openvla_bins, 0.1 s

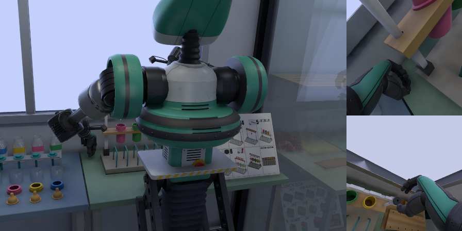R -29 -118 1648, -5 95 31, -13 -32 94, 38, tips 15 20 125, 24 74 126, 7 74 125, -10 40 66, -22 39 59. L -405 184 1647, -7 95 31, -5 31 -95, 22, tips 15 -27 124, 24 -64 126, 6 -64 125, -10 -40 58, -22 -41 52. Base. Camera 724, 6 -95 -31

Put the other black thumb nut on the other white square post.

128 128 128 128 128 128 103 128 128 128 128 128 128 128 128 128 128 128 128 128 128 128 128 123 126 128 128 128 19 128 128 128 128 128 128 128 128 128 128 128 128 128 128 128 128 128 128
